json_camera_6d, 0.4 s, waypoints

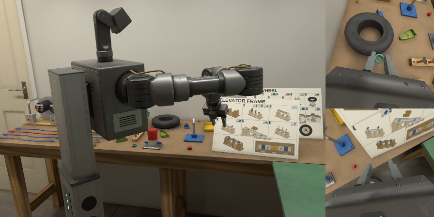R 278 74 1395, 30 71 64, 85 10 -52, 45. L -108 35 1959, 69 72 -8, -38 27 -88, 25. Base. Camera 1444, -5 -96 -27
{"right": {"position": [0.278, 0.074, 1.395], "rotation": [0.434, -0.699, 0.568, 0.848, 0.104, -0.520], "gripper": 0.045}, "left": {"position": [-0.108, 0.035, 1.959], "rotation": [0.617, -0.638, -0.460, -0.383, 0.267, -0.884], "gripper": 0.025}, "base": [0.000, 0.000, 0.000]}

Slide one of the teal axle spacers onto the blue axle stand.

{"right": {"position": [0.277, 0.073, 1.395], "rotation": [0.434, -0.700, 0.568, 0.848, 0.104, -0.520], "gripper": 0.045}, "left": {"position": [0.025, 0.013, 1.858], "rotation": [0.575, -0.612, -0.543, -0.505, 0.256, -0.824], "gripper": 0.000}, "base": [0.000, 0.000, 0.000]}
